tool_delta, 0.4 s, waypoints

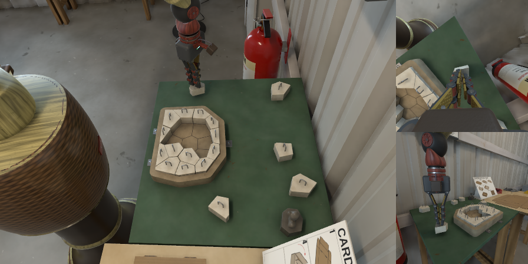R -74 713 762, 0 100 1, 55 -1 83, 3. Base. Camera 780, -7 80 60, 100 9 0

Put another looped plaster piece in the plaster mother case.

R436413441501500552497 B500501500
